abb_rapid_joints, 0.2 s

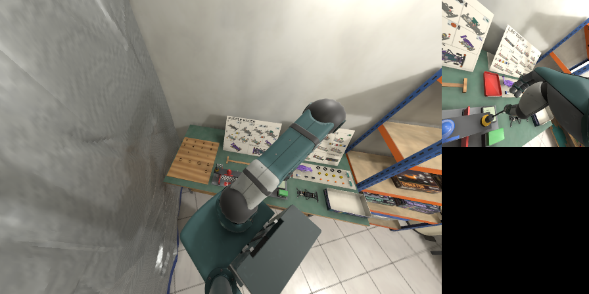R joints 92 52 133 -49 0, 56 -442 228, -1 -14 -99, -4 -99 14, 28, tips 15 25 124, 24 68 125, 7 68 125. Torso joints 910. Base. Camera -4 125 1053, 45 -38 -81, -65 -76 0
MoveAbsJ [92.5,51.7,132.5,-49.1,0.1], vmax, fine, tool0;
g_MoveTo 27.9;
Set_thumb [14.6,25.4,124.3];
Set_index [24.2,68.5,125.2];
Set_middle [6.6,68.1,125.0];
Set_torso [910.0];
Set_base [0.0,0.0,0.0];

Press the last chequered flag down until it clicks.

MoveAbsJ [92.5,50.5,133.1,-48.6,0.1], vmax, fine, tool0;
g_MoveTo 36.8;
Set_thumb [15.6,19.4,124.3];
Set_index [24.2,74.5,125.2];
Set_middle [6.6,75.1,125.0];
